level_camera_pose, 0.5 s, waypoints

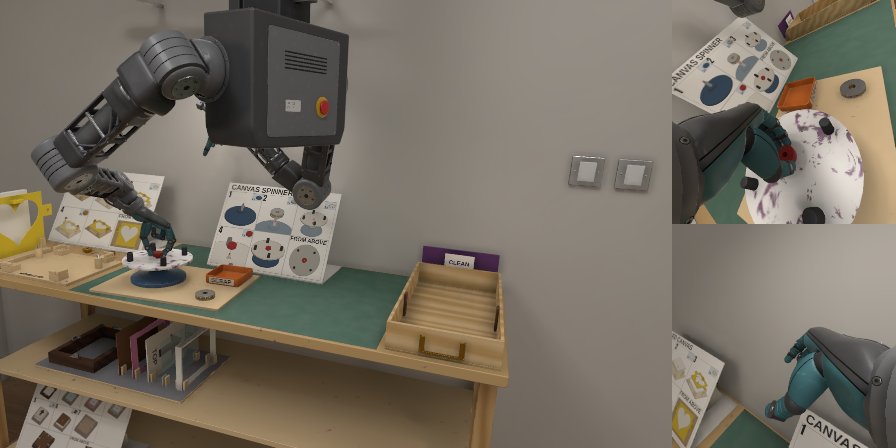R -422 144 1643, -46 85 25, 6 -25 97, 48, tips 15 3 124, 15 90 125, 6 44 74, -10 40 66. L -515 435 1377, -1 100 -1, -90 -1 -43, 23, tips 16 -29 123, 23 -66 125, 6 -68 124, -10 -42 57. Base. Camera 533, 1 23 97, 100 -5 0
R395536661454585525506475597048t500500500i500500500m500500500r500500500 L371609594499600499410499457023t500500500i500500500m500500500r500500500 B500500500

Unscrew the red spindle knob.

R395536661454585525506475597047t500500501i501500500 L372609594499600500477500403008t500483495i499506498m500507498r500500499
